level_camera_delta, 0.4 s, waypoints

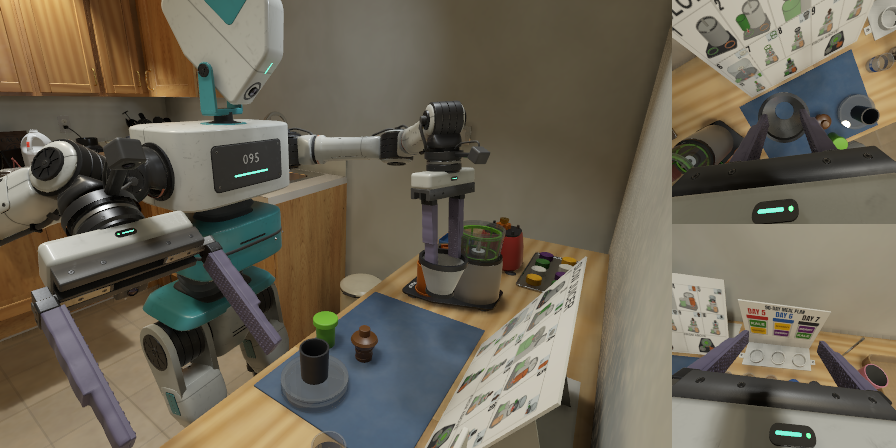R -110 228 254, 64 57 -51, -62 0 -78, 128. L 214 292 663, 7 99 -11, -82 -1 -57, 59. Base. Camera 531, 0 33 95, 100 -1 0

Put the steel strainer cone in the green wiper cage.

R499499500500500500500 L560460570501468500503 B499500500
